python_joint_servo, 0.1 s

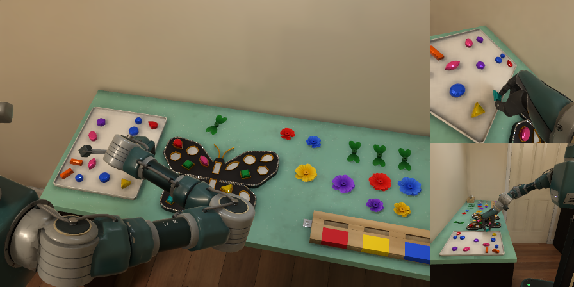R joints 59 35 -84 117 27 -72 65, 484 16 820, 3 1 -100, 94 34 4, 4, tips 15 33 125, 16 61 126, 7 44 66, -10 41 59, -21 40 53. Torso joints 667. Base. Camera -218 -618 1967, 57 31 -76, 44 -90 -4
arm.servo_j([1.030, 0.618, -1.466, 2.036, 0.470, -1.254, 1.142])
arm.gripper.move(0.004)
arm.move_thumb(0.015, 0.033, 0.125)
arm.move_index(0.016, 0.061, 0.126)
arm.move_middle(0.007, 0.044, 0.066)
arm.move_ring(-0.010, 0.041, 0.059)
arm.move_little(-0.021, 0.040, 0.053)
torso.move(0.667)
base.move(0.000, 0.000, 0.000)

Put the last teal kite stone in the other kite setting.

arm.servo_j([1.058, 0.727, -1.460, 2.096, 0.519, -1.219, 1.119])
arm.gripper.move(0.000)
arm.move_thumb(0.016, 0.040, 0.123)
arm.move_index(0.016, 0.055, 0.124)
